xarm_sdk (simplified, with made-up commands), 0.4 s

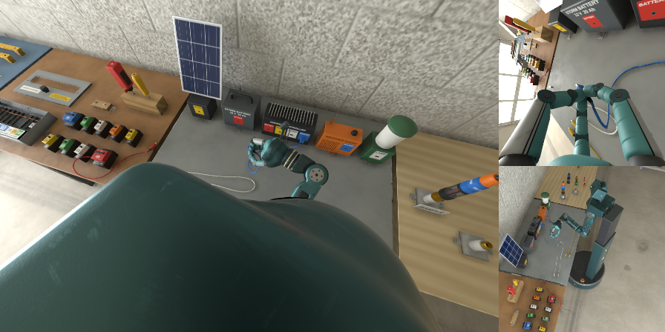R 345 263 141, -5 80 -60, 5 -60 -80, 1, tips 0 -3 146, 10 6 150, -10 6 150. Base. Head 41 64. Camera 76 41 720, 33 29 -90, 66 -75 0
arm.set_servo_cartesian([345.2, 263.0, 141.1, -127.0, -0.7, 4.2])
arm.set_gripper_position(4)
arm.move_thumb(0.0, -2.6, 146.1)
arm.move_index(9.9, 5.7, 150.2)
arm.move_middle(-10.3, 5.9, 150.3)
base.move(0.0, 0.0, 0.0)
head.move(41.4, 64.2)

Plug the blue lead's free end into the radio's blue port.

arm.set_servo_cartesian([389.0, 176.9, 145.9, -126.9, -2.8, -10.3])
arm.set_gripper_position(51)
arm.move_thumb(0.0, 0.3, 145.1)
arm.move_index(-19.1, -5.3, 129.2)
arm.move_middle(18.8, -5.1, 129.3)
